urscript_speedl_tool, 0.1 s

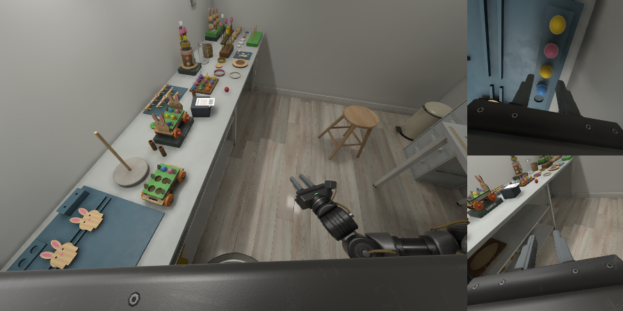R 249 601 327, -28 34 90, 96 0 30, 30. L -784 664 -27, 1 100 0, -95 1 31, 40. Base. Camera 750, 0 81 59, 100 0 0

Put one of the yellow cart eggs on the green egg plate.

speedl(in_tool([0.000, 0.000, 0.000, 0.00, 0.00, 0.00]), a=5) # right
rq_move(186) # right
speedl(in_tool([0.000, 0.000, 0.000, 0.00, 0.00, 0.00]), a=5) # left
rq_move(163) # left
set_base([0.000, 0.000, 0.00])
